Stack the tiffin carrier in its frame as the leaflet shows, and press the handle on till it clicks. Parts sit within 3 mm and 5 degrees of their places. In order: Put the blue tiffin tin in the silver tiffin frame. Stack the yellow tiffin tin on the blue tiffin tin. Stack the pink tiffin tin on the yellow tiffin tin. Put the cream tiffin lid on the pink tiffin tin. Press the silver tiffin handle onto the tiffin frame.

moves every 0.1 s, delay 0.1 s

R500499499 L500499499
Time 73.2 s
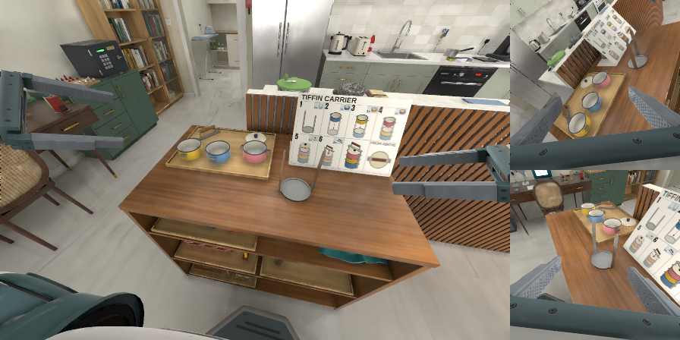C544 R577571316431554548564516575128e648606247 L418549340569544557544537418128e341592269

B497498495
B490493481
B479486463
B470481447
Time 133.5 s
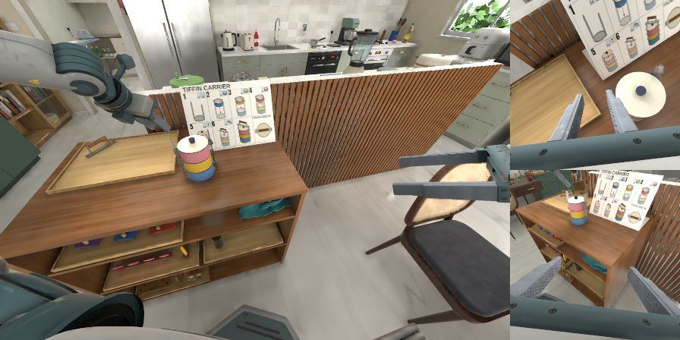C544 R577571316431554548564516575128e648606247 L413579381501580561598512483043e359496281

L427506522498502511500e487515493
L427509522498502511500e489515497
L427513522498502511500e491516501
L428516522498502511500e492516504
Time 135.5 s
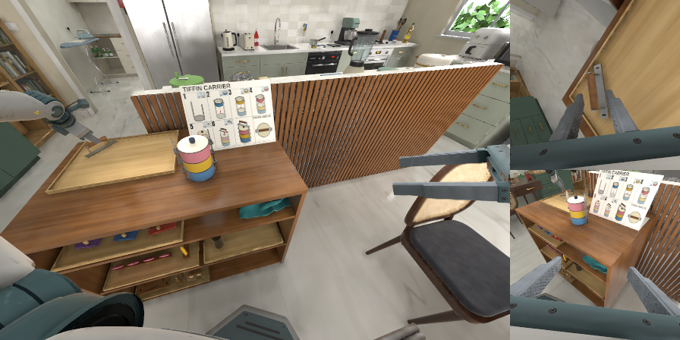C544 R577571316431554548564516575128e648606246 L312611413467577554577555468043e350528297

hold
hold
hold
L498506504
L494514510
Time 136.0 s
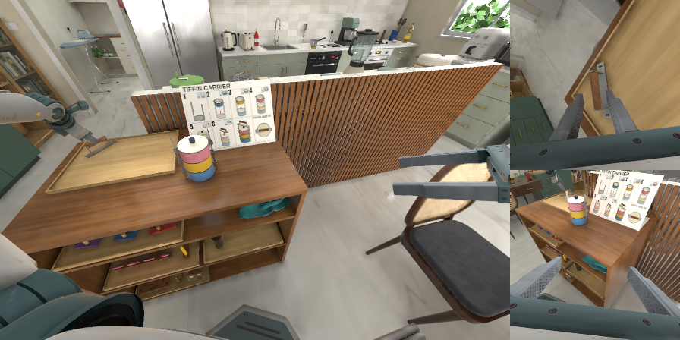C544 R577571316431554548564516575128e648606246 L310611413466577554576556468043e351530298

L491522515499500500500
L489525518
L490524517
L491520514
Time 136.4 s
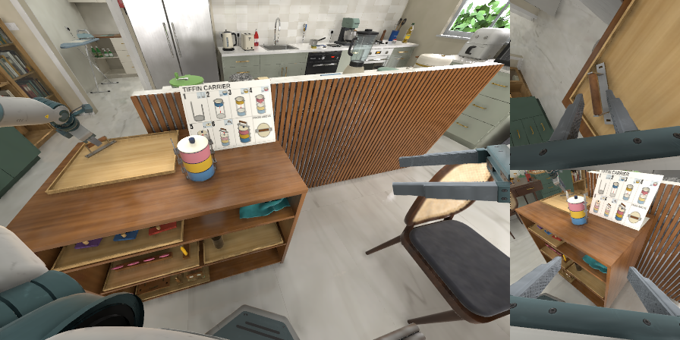C544 R577571316431554548564516575128e648606246 L308617417466577554576556467043e353534305

L494513508
hold
hold
hold
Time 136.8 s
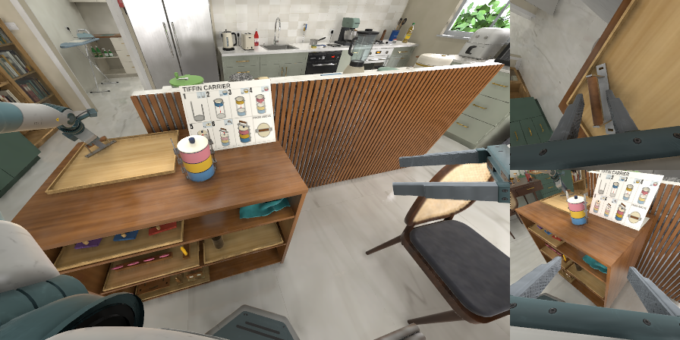C544 R577571316431554548564516575128e648606246 L306623421466577553576556467043e356540310

hold
L501498499500500500460
L501498499500500500460
L501498499500500500477
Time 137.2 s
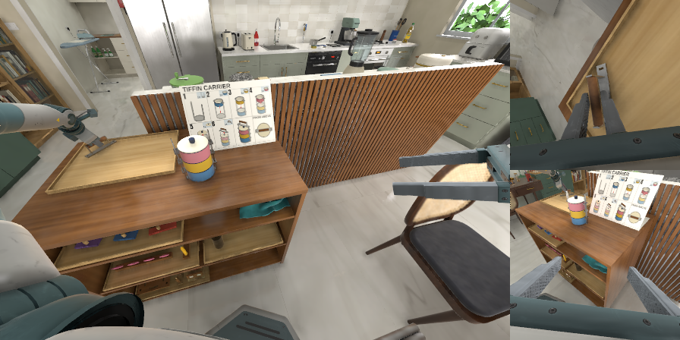C544 R577571316431554548564516575128e648606246 L305623421466577554576556467017e356540310

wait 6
L502497498
hold
hold
hold
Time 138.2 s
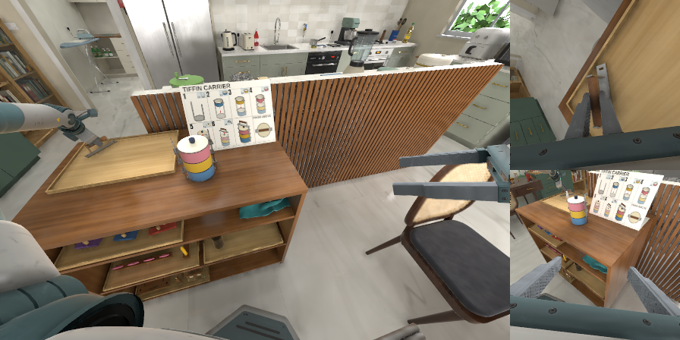C544 R577571316431554548564516575128e648606246 L306623421466577554576556467017e356540310

hold
L501488498
L503477498
L511463495501501500500
L522454492500503500500
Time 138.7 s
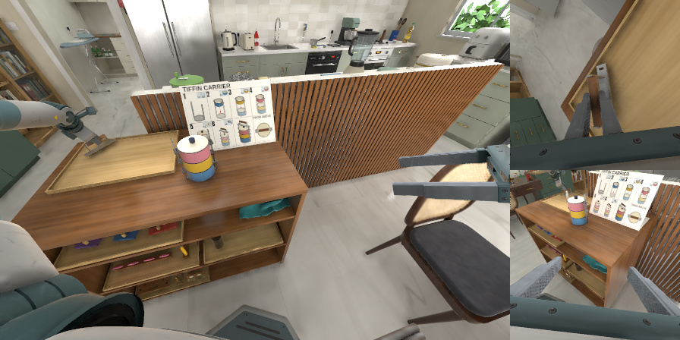C544 R577571316431554548564516575128e648606246 L306619421466577554576556467017e356539309

L538455487500505500500
L552459483500507500500e489467469
L562467480500509500500
L567471479500510500500
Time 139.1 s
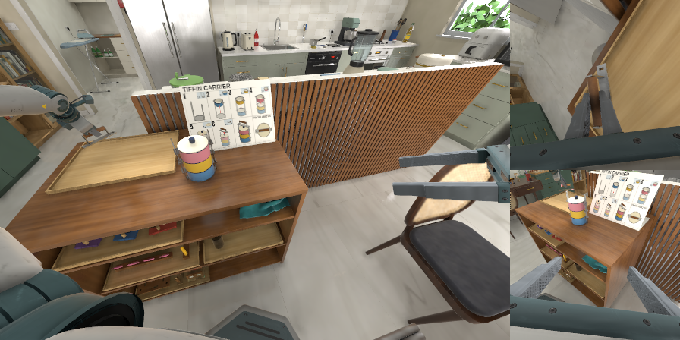C544 R577571316431554548564516575128e648606246 L317606418469577556574556464017e353529302

L568473478500510500500
L569474478499510499500
L569474478499510499500
L569475477499510499500
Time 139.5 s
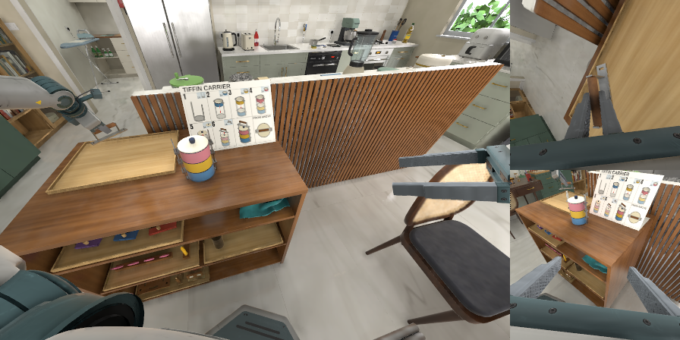C544 R577571316431554548564516575128e648606246 L338598412475577559570557456017e350520292

L569475477500510500500
L570475477500510500500
L570474478500510500500
L569474478499511500500
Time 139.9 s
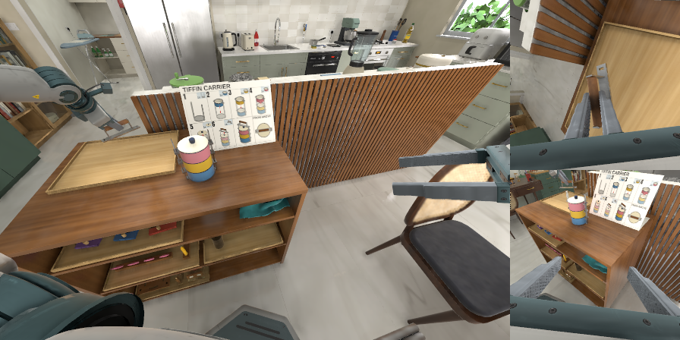C544 R577571316431554548564516575128e648606246 L359591406481577562565557449017e351514286

L569474478499511499500
L569475477499511499500
L570475478500510499500e515474498
L569475478500510500500e518472500
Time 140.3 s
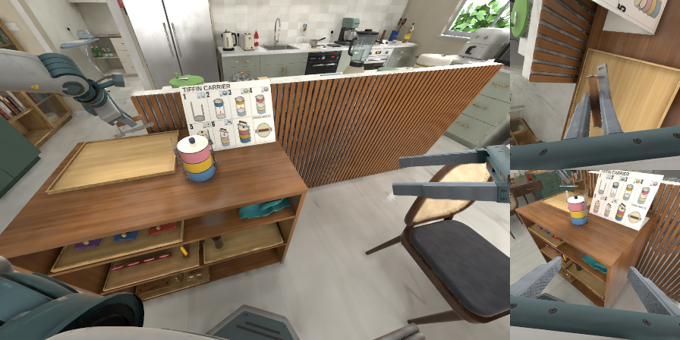C544 R577571316431554548564516575128e648606246 L380583399488577563559556442017e353507283

L569475478500510500500e520471502
L569476477499511500500e521473503
L570479477499511500500e522474505
L571482477500511499500e524475507
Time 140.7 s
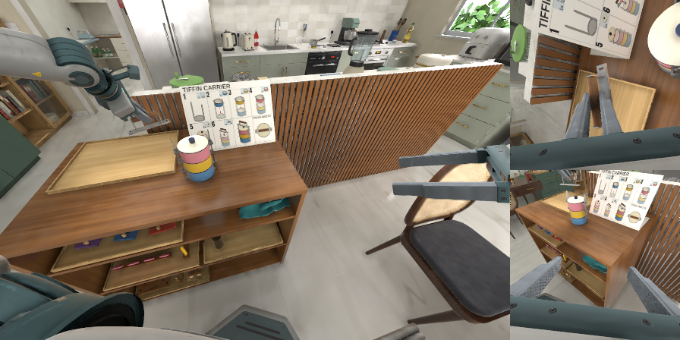C544 R577571316431554548564516575128e648606247 L402575393495577564552557436017e358498283

L571486477500510499500
L571490477500510499500
L566495478500510500500
L560498480500509500500e521489518
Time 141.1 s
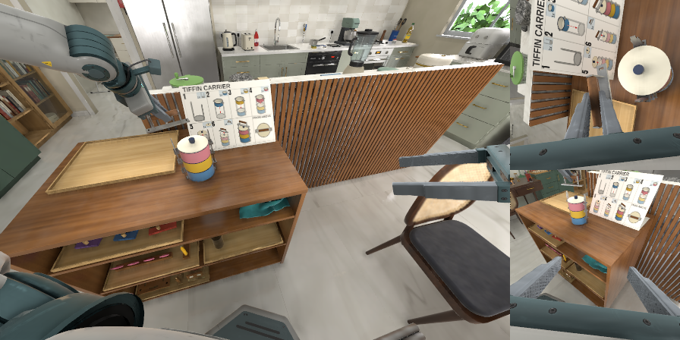C544 R577571316431554548564516575128e648606247 L424571386501577564545557431017e366489285

L548500484500508500500e512500519
L536500488500506499500e507503516
L521500492e503504511
hold
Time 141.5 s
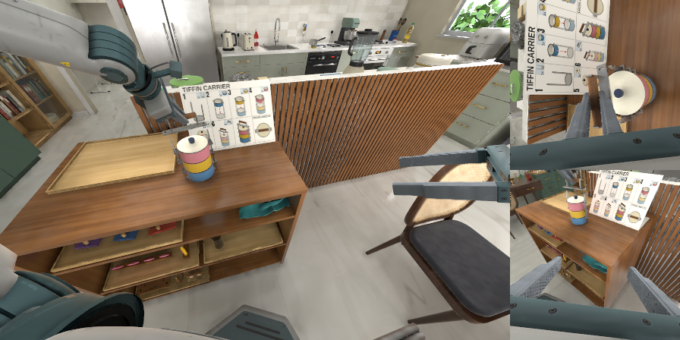C544 R577571316431554548564516575128e647606247 L438571381506577564539557428017e371487290

hold
hold
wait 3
L499499500
L498500500
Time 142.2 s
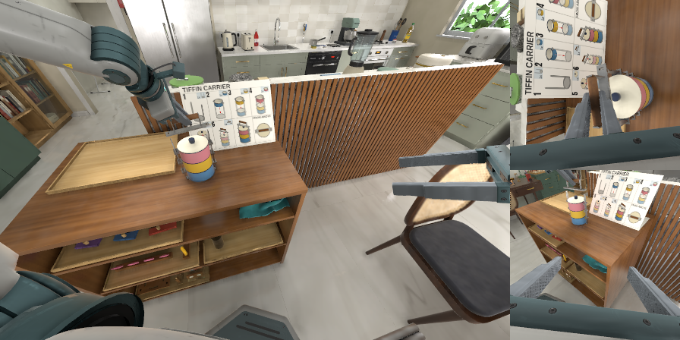C544 R577571316431554548564516575128e647606246 L440572381507577563539556427017e371487291

hold
hold
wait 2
L500503499
L500507499
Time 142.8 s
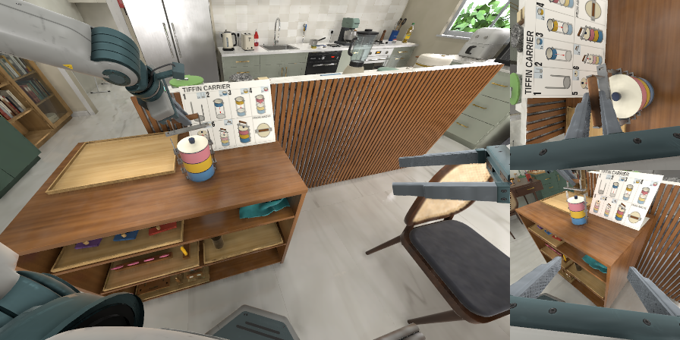C544 R577571316431554548564516575128e647606246 L440572381508577563539556427017e371488291

L500510499499500500500
L500510499
L500509499
L499508499
